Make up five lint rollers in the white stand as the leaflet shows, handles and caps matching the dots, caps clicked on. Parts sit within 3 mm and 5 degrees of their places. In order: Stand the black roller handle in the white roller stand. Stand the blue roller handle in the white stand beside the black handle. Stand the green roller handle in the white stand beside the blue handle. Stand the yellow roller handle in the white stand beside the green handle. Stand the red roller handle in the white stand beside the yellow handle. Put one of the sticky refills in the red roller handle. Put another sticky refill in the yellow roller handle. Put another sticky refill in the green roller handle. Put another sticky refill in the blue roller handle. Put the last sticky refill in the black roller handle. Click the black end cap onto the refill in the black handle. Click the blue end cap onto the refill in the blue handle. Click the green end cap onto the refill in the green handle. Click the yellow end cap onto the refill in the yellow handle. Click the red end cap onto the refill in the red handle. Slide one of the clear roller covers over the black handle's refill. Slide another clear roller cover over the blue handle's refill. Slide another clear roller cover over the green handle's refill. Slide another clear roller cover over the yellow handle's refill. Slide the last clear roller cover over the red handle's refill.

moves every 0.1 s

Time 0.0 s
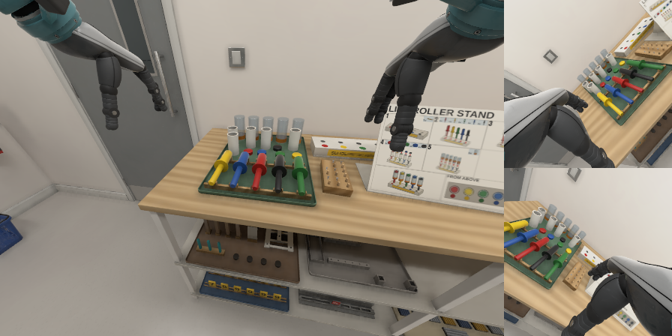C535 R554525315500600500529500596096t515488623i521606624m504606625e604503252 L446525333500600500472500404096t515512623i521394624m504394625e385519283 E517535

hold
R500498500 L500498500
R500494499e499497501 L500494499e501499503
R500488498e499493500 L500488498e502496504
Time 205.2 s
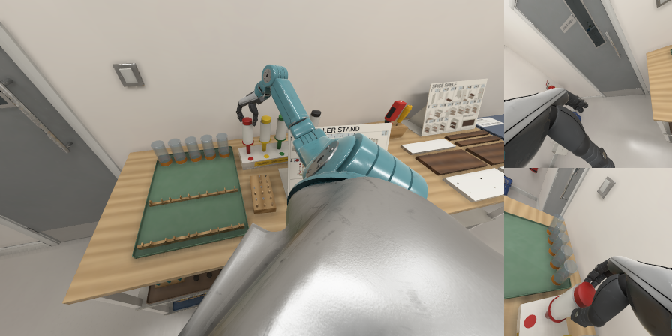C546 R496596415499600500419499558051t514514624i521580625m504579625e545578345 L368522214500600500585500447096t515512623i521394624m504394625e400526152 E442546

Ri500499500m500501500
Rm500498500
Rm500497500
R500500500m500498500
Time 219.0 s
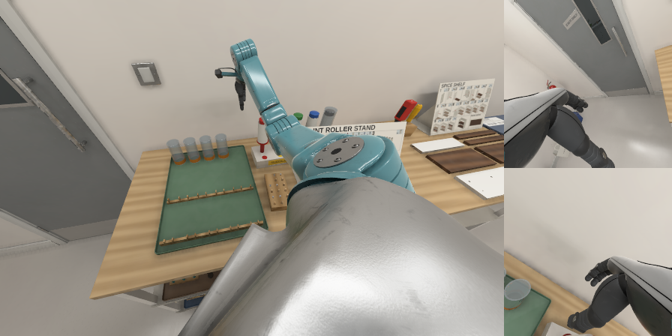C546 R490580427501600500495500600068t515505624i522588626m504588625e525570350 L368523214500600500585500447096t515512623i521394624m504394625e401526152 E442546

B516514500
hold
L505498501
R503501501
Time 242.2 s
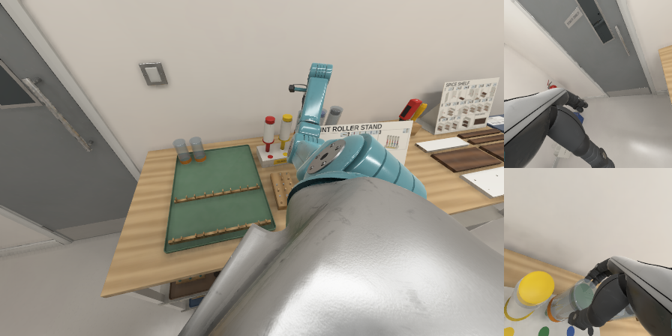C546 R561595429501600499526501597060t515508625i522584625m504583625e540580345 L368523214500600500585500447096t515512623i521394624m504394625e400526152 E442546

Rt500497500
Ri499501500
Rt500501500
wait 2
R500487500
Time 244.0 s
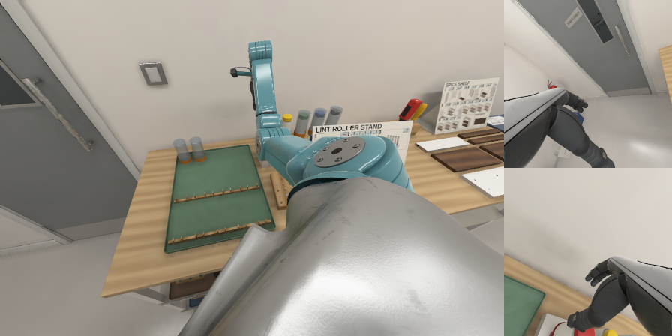C546 R505580426500600499505501600068t515505625i521588625m504588625e516575346 L368523214500600500585500447096t515512623i521394624m504394625e400526152 E442546

R446499497500494501500
R456500497500495500500
R469500498
R484500499
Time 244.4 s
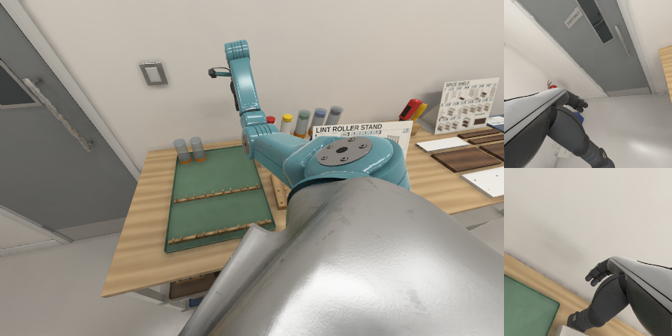C546 R485580425501600499498501600068t515505625i521588625m504588625e507572345 L368523214500600500585500447096t515512623i521394624m504394625e400526152 E442546

R495500500501500501500
hold
hold
hold
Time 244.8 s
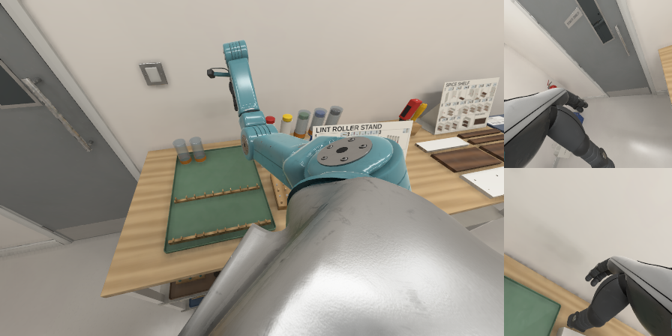C546 R485580425500600500498500600068t515505625i521588625m504588625e506572345 L368523214500600500585500447096t515512623i521394624m504394625e400526152 E442546

B506506500
B517516499
B528526499
R494500499 B535534498
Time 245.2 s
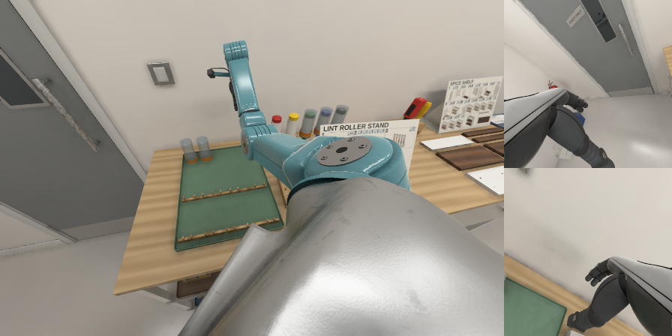C546 R485580425500600500498500600068t515505625i521588625m504588625e509572345 L368523214500600500585500447096t515512623i521394624m504394625e402526152 E442546

B539538498
B538537498
B533531499
B524523499
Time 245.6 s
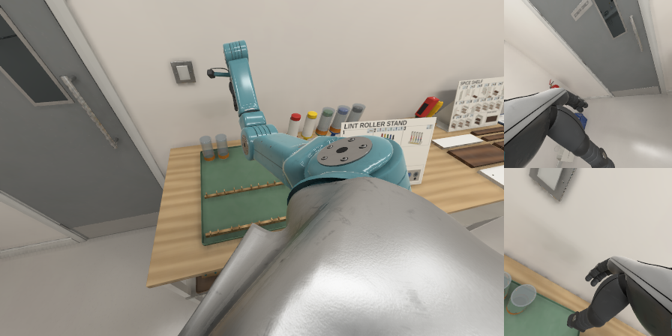C546 R485580425500600500498500600068t515505625i521588625m504588625e509572345 L368523214500600500585500447096t515512623i521394624m504394625e402526153 E442546

B513512499
hold
hold
hold
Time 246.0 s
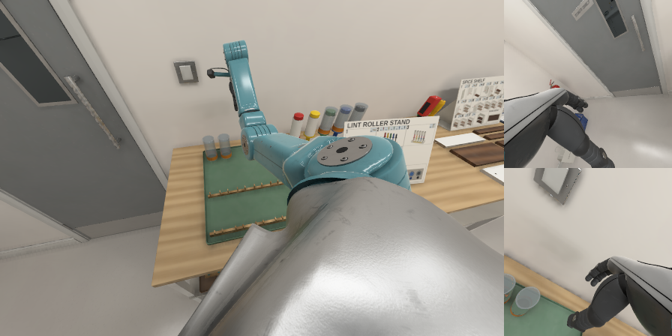C546 R485580425500600500498500600068t515505625i521588625m504588625e506572345 L368522214500600500585500447096t515512623i521394624m504394625e399526152 E442546

hold
hold
hold
hold
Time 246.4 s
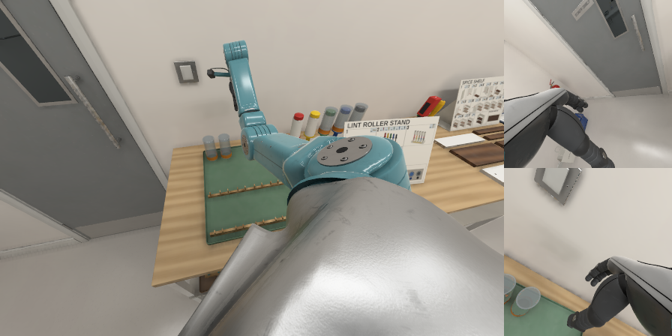C546 R485580425500600500498500600068t515505625i521588625m504588625e507572345 L368523214500600500585500447096t515512623i521394624m504394625e400526152 E442546

R493506499500499500500
R484513498500497500500
R474523497500494500500
R469529497500492500500
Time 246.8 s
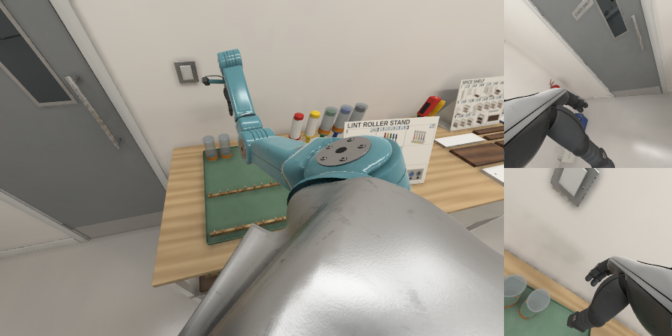C546 R477587424500600500492500600068t515505625i521589625m504588625e505574343 L368523214500600500585500447096t515512623i521394624m504394625e400526152 E442546

R468535497500490500500
R471537497500490500500
R480541498500490501500
R489542499501491501500
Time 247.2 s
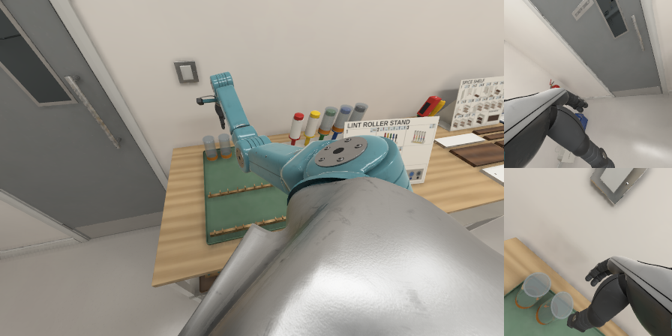C546 R466604423500600500478500597068t515505625i521589625m504588625e503578340 L368523214500600500585500447096t515512623i521394624m504394625e400526152 E442546

R495535499501494501500
R498525500500497500500
R500513500500499500500
hold
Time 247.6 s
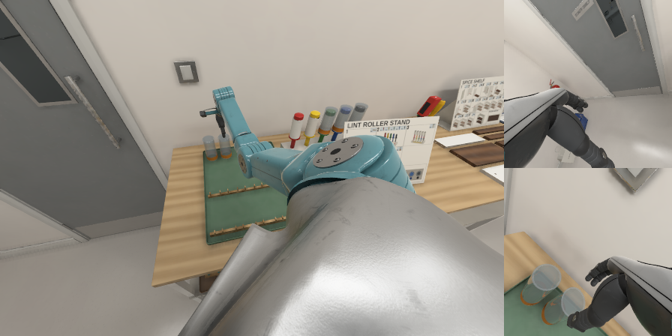C546 R466612423500600500474500596068t515505625i521589625m504588625e504582338 L368523214500600500585500447096t515512623i521394624m504394625e400526152 E442546

hold
R500500500
R500502500
R500508500
R500515500
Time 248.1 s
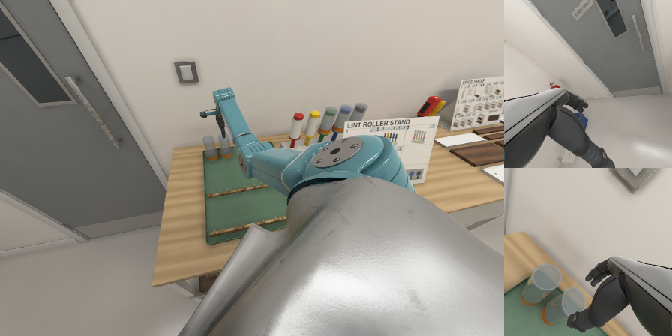C546 R466614423500600500474500596068t515505625i521589625m504588625e505583337 L368523214500600500585500447096t515512623i521394624m504394625e400526152 E442546

R500521500
R500523500
R500520500
R500515500
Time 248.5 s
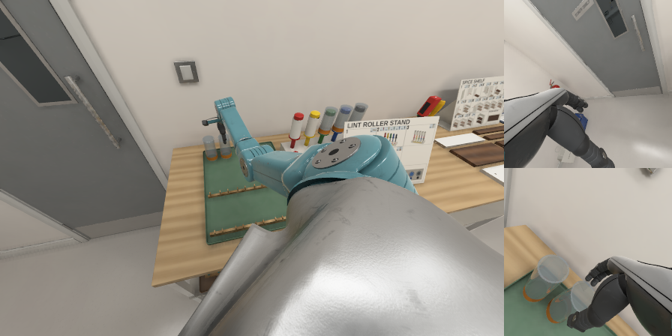C546 R466623423500600500474500596068t515505625i521589625m504588625e505585336 L368523214500600500585500447096t515512623i521394624m504394625e400526152 E442546

R500508500
hold
hold
Rt500501500i500497500m500497500
Rt500507500i500492500m500492500
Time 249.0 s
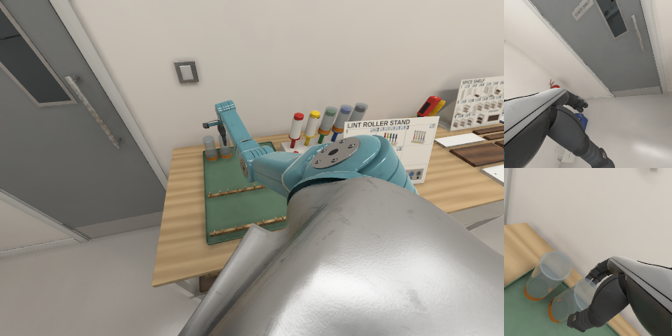C546 R466625423500600500474500596066t515506625i521587625m504587625e506585336 L368523214500600500585500447096t515512623i521394624m504394625e400526152 E442546

Rt500510500i500488500m500488500
Rt500510500i500490500m500493500
Rt500502500i500499500m500495500
Rt500504500i500498500m501499500
Rt501514498i500491499m501496499
Rt501524496i500484498m501493498
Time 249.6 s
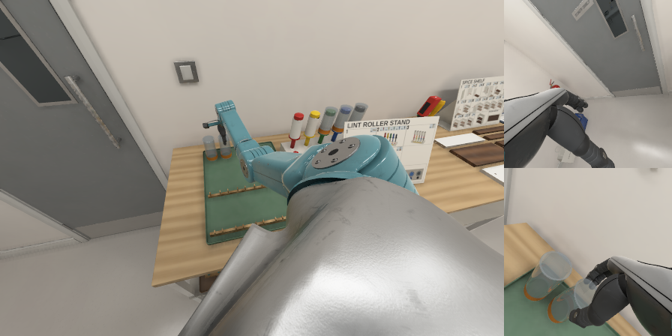C546 R466625423500600500474500596052t515512625i521579626m504579626e506585336 L368523214500600500585500447096t515512623i521394624m504394625e400526152 E442546

Rt501526495i499483497m500491498
Rt501527494i499480496m500488497
hold
hold
R500487500t502527495
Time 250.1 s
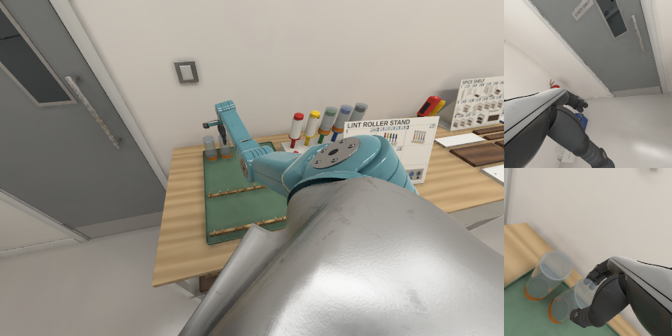C546 R466624423500600500474500596050t515513624i521578625m504578625e506585336 L368523214500600500585500447096t515512623i521394624m504394625e400526152 E442546

R501472500
R502457501500501500500
R504449501500503499500
R507445503500505500500
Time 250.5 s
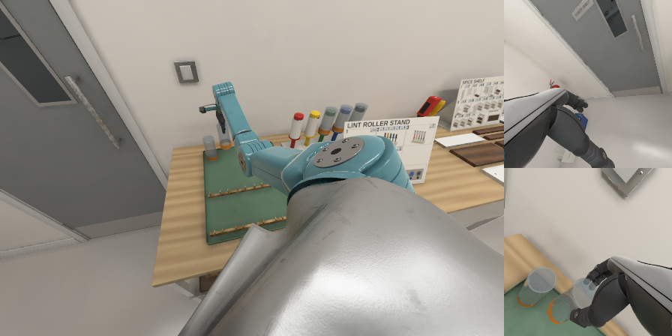C546 R467606424500600501476499597050t515513624i521578625m504577625e504581338 L368523214500600500585500447096t515512623i521394624m504394625e400526152 E442546

R511445505500506500500m500491498
R516447507500506500500
R521449509499506500500
R528454511499506500500
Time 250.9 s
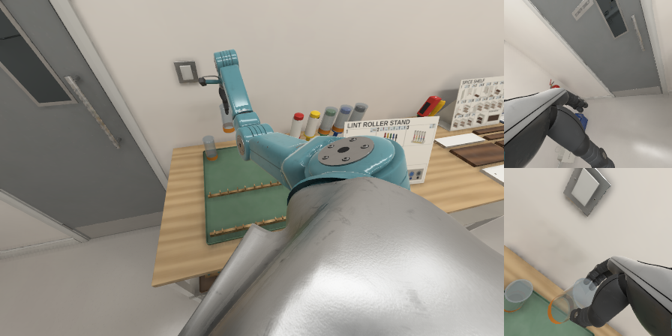C546 R474583427499600500485500599050t515513624i521578625m504577625e503571344 L368523214500600500585500447096t515512623i521394624m504394625e400526152 E442546

R535460514500506500500
R541468516500506499500
R546475518500506499500
R550482518500506500500
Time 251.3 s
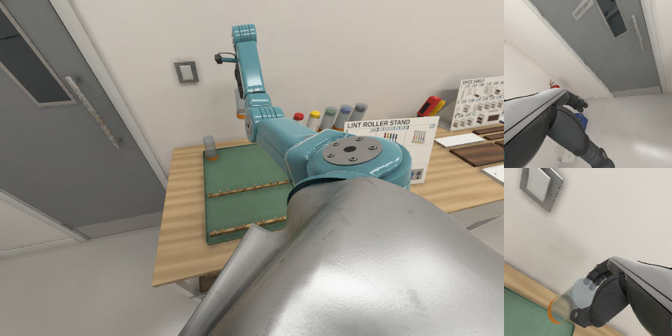C546 R490572433500600500493500600050t515513624i521578625m504577625e509561350 L368523214500600500585500447096t515512623i521394624m504394625e400526152 E442546

R552486517500506500500
R552487515500506500500
R553488512500506500500
R554487508501507500500
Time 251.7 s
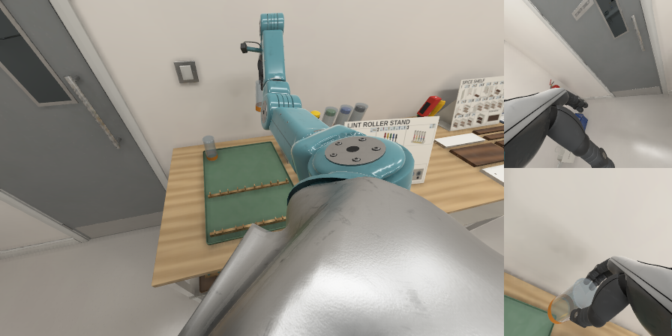C546 R515565440500600500503500600050t515513624i521578625m504577625e520555354 L368523214500600500585500447096t515512623i521394624m504394625e400526152 E442546

R554487505501507500500t503528494
R554488502500506500500
R554488498500506500500
R554487494500506499500
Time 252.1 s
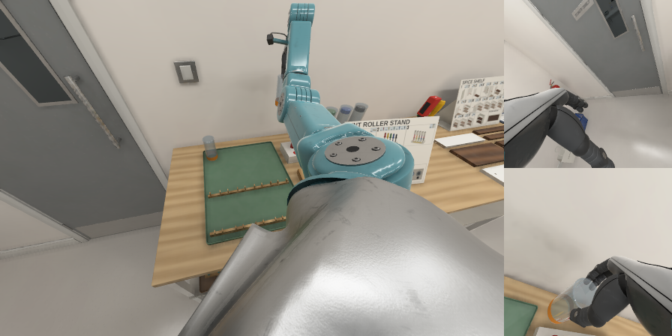C546 R538560440499600500513500599049t516513624i521578625m504577625e531551356 L368523214500600500585500447096t515512623i521394624m504394625e400526152 E442546

R554488492500506499500
R554489490500506500500
R554492489500506500500
R554497489500506500500t502527495
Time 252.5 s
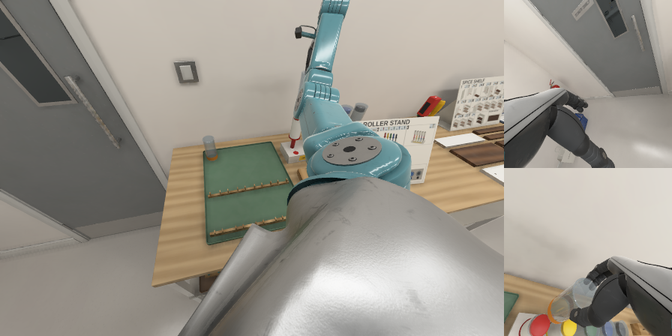C546 R558556436499600500520500598049t516513624i521578625m504577625e542550356 L368523214500600500585500447096t515512623i521394624m504394625e400526152 E442546

R550504490500505500500
R535512493
R519517496
R507513498t502526496i499482497m501492499
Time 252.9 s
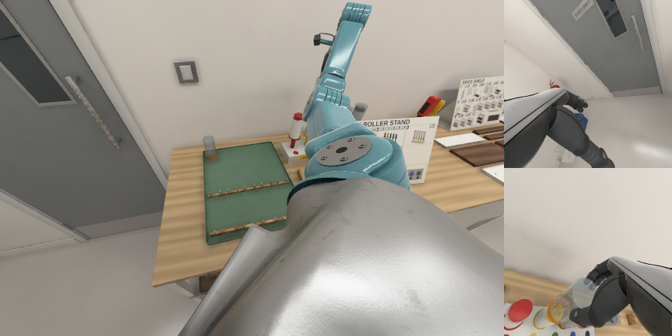C546 R574561433499600500524500597050t516513624i521578625m504577625e548552354 L368523214500600500585500447096t515512623i521394624m504394625e400526152 E442546

hold
hold
hold
R502508500t501525496i500483497m500492498
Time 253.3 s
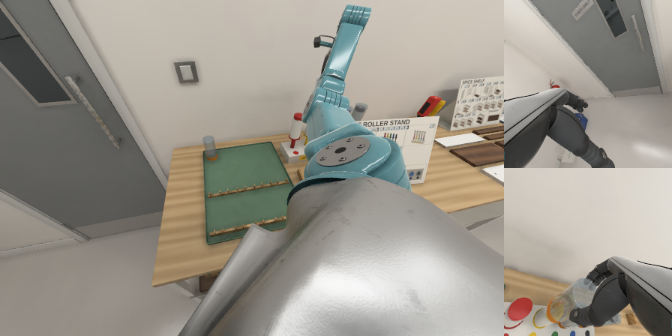C546 R575562433499600500524500597050t516512625i521578625m504577626e548553354 L368523214500600500585500447096t515512623i521394624m504394625e400526152 E442546

R503515500500501500500
R502519500
R501518499
R500516499
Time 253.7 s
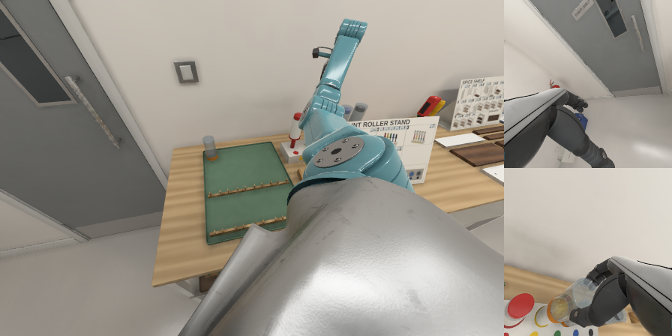C546 R576570433499600500525500597050t515512625i522578625m504577626e547558353 L368523214500600500585500447096t515512623i521394624m504394625e400526152 E442546

R500511500
hold
R500502500
hold
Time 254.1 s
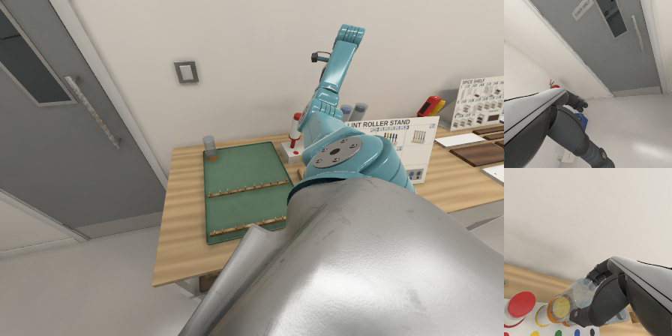C546 R575572433499600500525500597050t515512625i522578625m504577626e546560353 L368523214500600500585500447096t515512623i521394624m504394625e400526152 E442546

hold
R500511500
R500523500
R500533500
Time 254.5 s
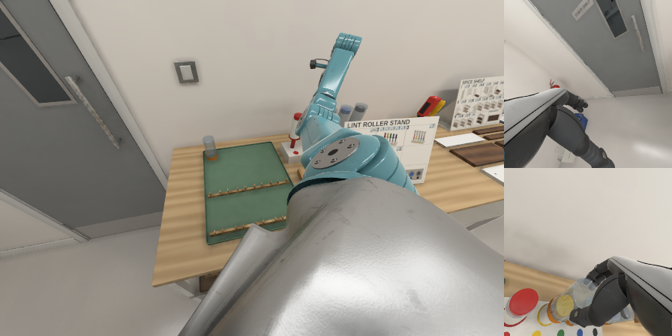C546 R576578433499600500525500597050t515512625i522578625m504577626e545563352 L368523214500600500585500447096t515512623i521394624m504394625e400526152 E442546

R500537500
R500536499
R500531499
R500523500
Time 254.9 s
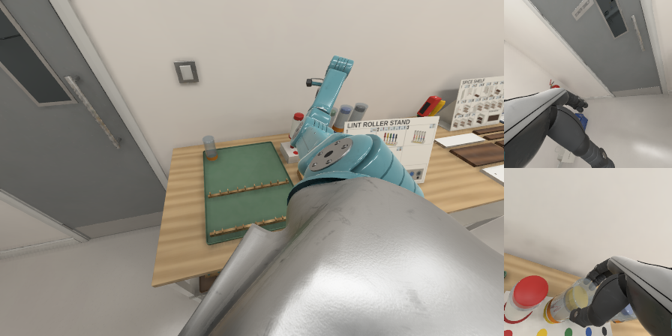C546 R576593433499600500525500597050t515512625i522578625m504577626e543571349 L368523214500600500585500447096t515512623i521394624m504394625e400526152 E442546

R500515500
R500507500
hold
hold
Rt502519497i499488498m501494498
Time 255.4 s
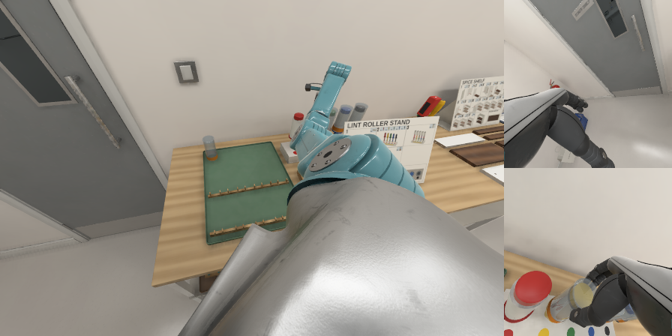C546 R576595433499600500525500597050t515512625i522578625m504577626e543573349 L368523214500600500585500447096t515512623i521394624m504394625e400526152 E442546

Rt501506500i500496500m500498500
Rt500499500i500501500m500501500
Ri500501500m500501500
Rt500499500i500502500m500502500
Rt500498500i500502500m500502500
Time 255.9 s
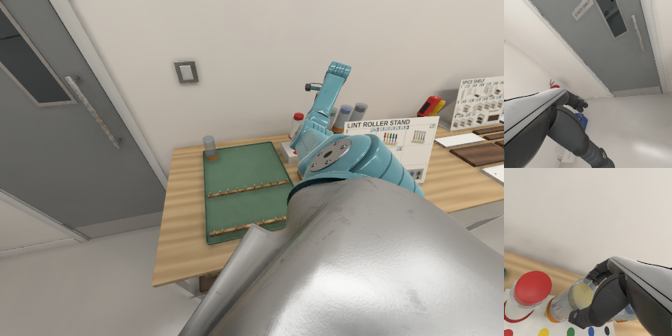C546 R576595433499600500525500597055t516510625i522580626m504579626e543573349 L368523214500600500585500447096t515512623i521394624m504394625e400526152 E442546

Rt500495500i500505500m500507500
Rt499494500i500507500m500509500
Rt499497500
hold
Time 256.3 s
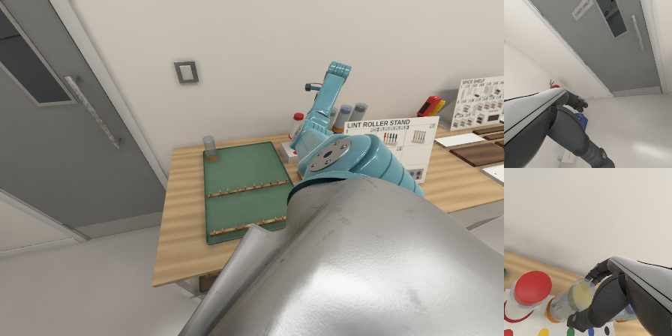C546 R576595433499600500525500597067t515505625i522587626m504588626e543573349 L368523214500600500585500447096t515512623i521394624m504394625e400526152 E442546

Rt500501500
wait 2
R500487500i499500500
R496475500
R480475498500498500500e488494504
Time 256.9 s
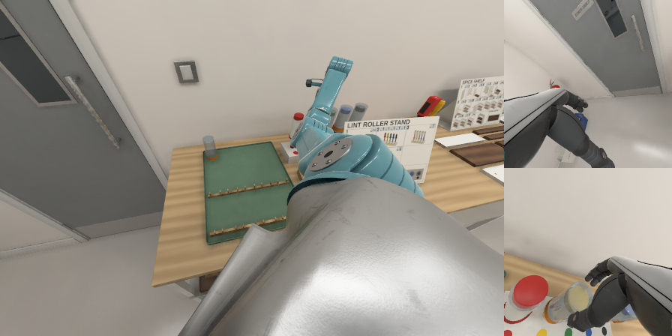C546 R576592433499600500525500597067t515506625i521588626m504588626e543571350 L368523214500600500585500447096t515512623i521394624m504394625e400526152 E442546

R461484496500496500500m500499500
R449494495500494500500t500505500i500497500m500498500
R445501494499492500500t500501500i500499500m500499500
R444506494499491501500t500499500i500501500m500501500
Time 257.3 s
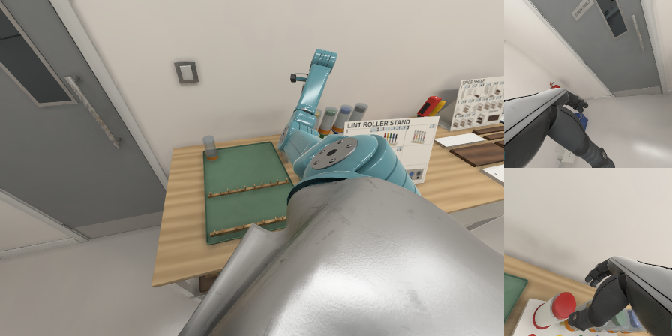C546 R559586431500600501519499598064t515508625i521586626m504587626e533575349 L368523214500600500585500447096t515512623i521394624m504394625e400526152 E442546

R445507495500491501500
R445509495500491500500
R445509494500491500500
R445509494499491500500
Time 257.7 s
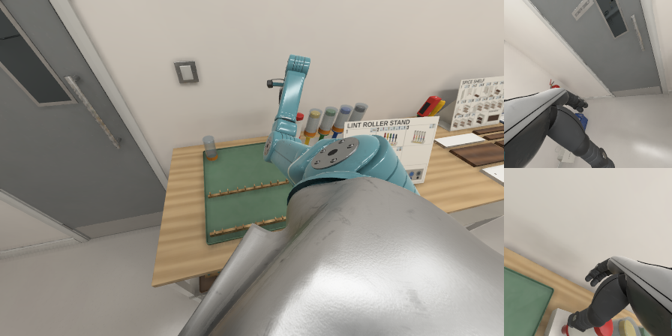C546 R532590428500600500504500600067t515506625i521588626m504588626e522580345 L368523214500600500585500447096t515512623i521394624m504394625e400526152 E442546

R445509495499491500500
R445509495500490501500
R445509494500490501500
R445509494500491500500
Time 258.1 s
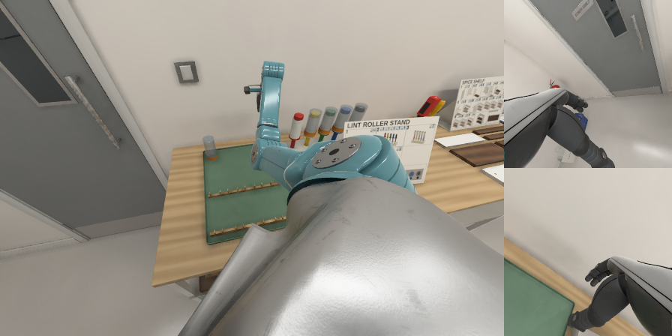C546 R509594426500600500490500599067t515506625i521588626m504588626e512582341 L368523214500600500585500447096t515512623i521394624m504394625e400526152 E442546

R445509494500491500500
R445509495500491501500
R445509495500491501500
R445509495500491500500
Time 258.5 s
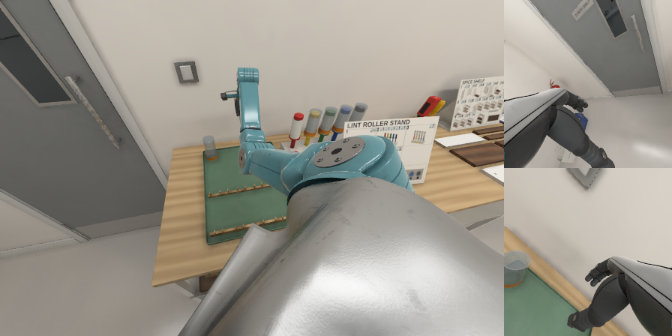C546 R485597423500600500477500597067t515506625i521588626m504588626e503581338 L368523214500600500585500447096t515512623i521394624m504394625e400526152 E442546

R446509494500491500500t500499500i500501500m500501500
R446511494500491501500
R447514494500491501500
R448519495500492500500
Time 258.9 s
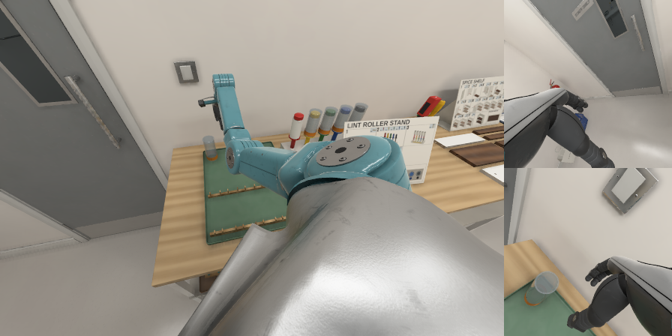C546 R465601421500600499466501594068t515505625i521589626m504589626e496578336 L368523214500600500585500447096t515512623i521394624m504394625e400526152 E442546

R453522495500493500500
R468524496
R484522498501498501500
R495515500
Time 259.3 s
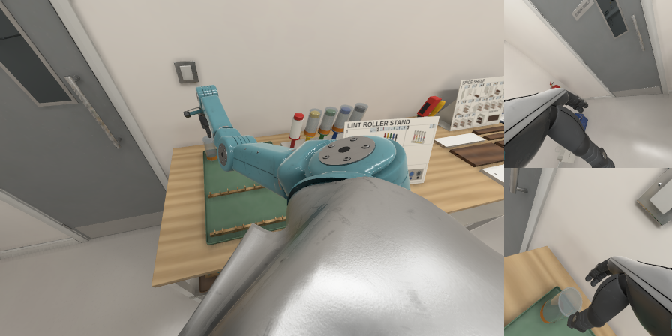C546 R448611419501600499458501591068t515505625i521589626m504589626e492574335 L368523214500600500585500447096t515512623i521394624m504394625e400526152 E442546

R499506500
hold
hold
R500513500
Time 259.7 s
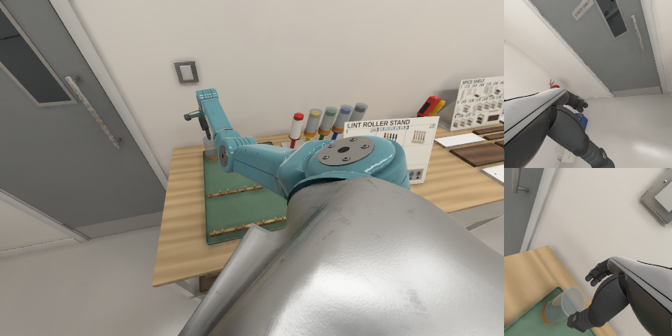C546 R447613419500600500458500591068t515505625i521589626m504589626e492575335 L368523214500600500585500447096t515512623i521394624m504394625e400526152 E442546

R500525499
R500528499
R500523500
R500513500
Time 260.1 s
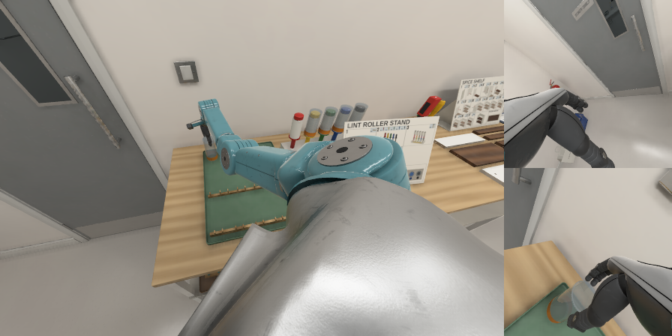C546 R447622419500600499457500591068t515505625i521589626m504589626e493577335 L368523214500600500585500447096t515512623i521394624m504394625e400526152 E442546

hold
R500500500
Rt500501500i500498500m500497500
Rt500507500i500493500m500492500
Rt500510500i500489500m500488500
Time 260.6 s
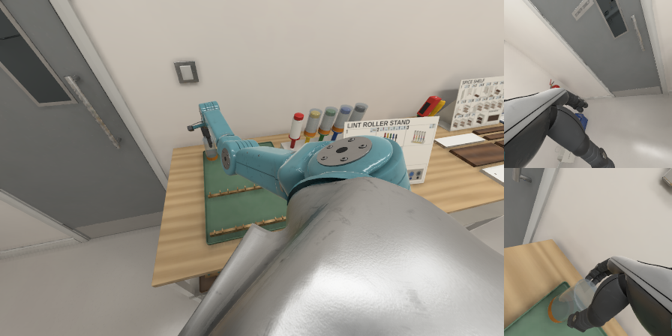C546 R447624419500600500458500591067t515506625i521588626m504587626e493577335 L368523214500600500585500447096t515512623i521394624m504394625e400526152 E442546

Rt500510500i500489500m500493500
Rt500508500i500496500m500494500
Rt500503499m500498499
Rt501513498i500492498m500495498
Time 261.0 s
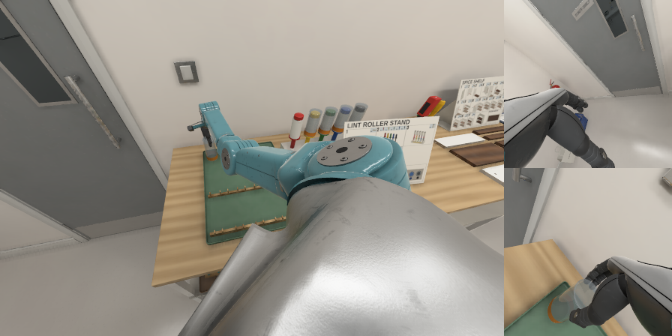C546 R447624419500600500457500591053t515512625i521580626m504579626e493577335 L368523214500600500585500447096t515512623i521394624m504394625e400526152 E442546

Rt502523496i500485498m501492498
Rt502526495i500484497m501491498
Rt501528495i499482497m501489498
hold
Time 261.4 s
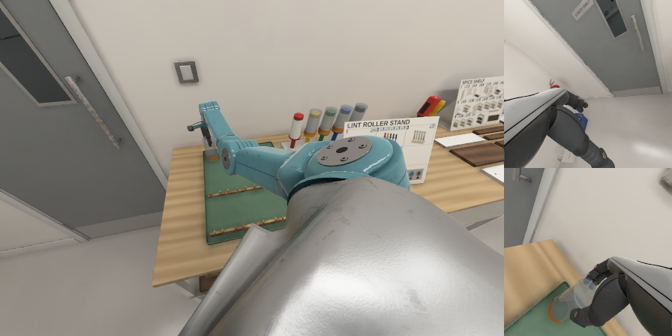C546 R447624419500600500457500591050t515513624i522579625m504578625e493577335 L368523214500600500585500447096t515512623i521394624m504394625e400526152 E442546

hold
hold
R500488500
R500473501
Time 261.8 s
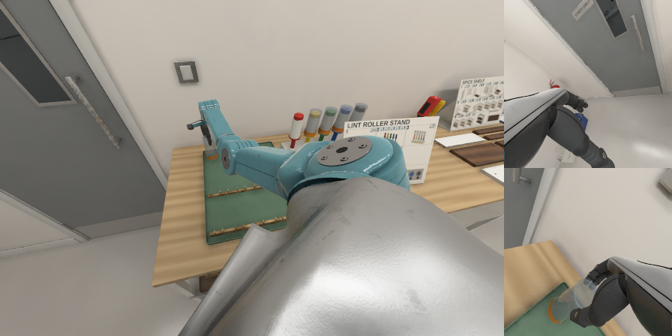C546 R447621419500600500458500591050t515513624i521578625m504578625e493577335 L368523214500600500585500447096t515512623i521394624m504394625e400526152 E442546

R501459501501502500500
R504451501500504500500
R507448502500506500500e490484503
R510447504500507500500
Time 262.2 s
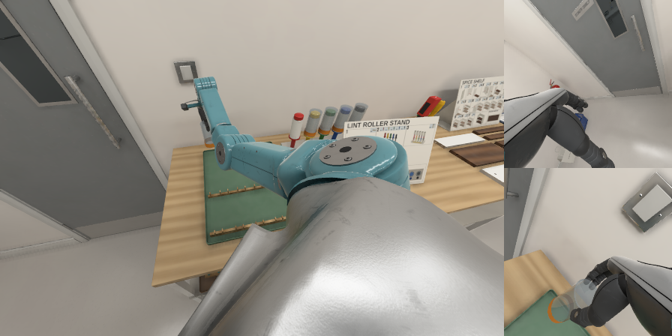C546 R449601420499600500464499593050t515513624i521578625m504578625e490573335 L368523214500600500585500447096t515512623i521394624m504394625e400526152 E442546

R514448506499508500500
R520450508499509500500
R527455511500509500500
R533460513500508499500
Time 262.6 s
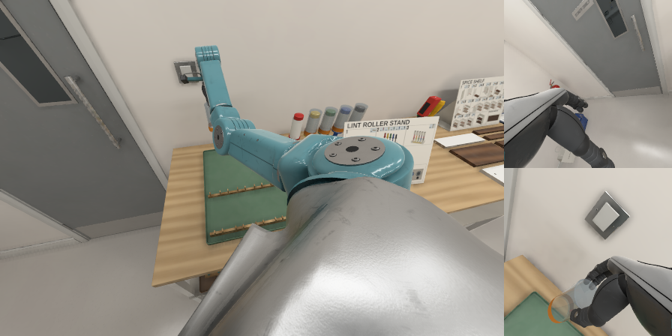C546 R459580424499600500476500597050t515513624i521578625m504578625e490564339 L368523214500600500585500447096t515512623i521394624m504394625e400526152 E442546

R539468515500508499500t503528495
R544476517500508500500
R548484518500508500500
R550489518500508500500
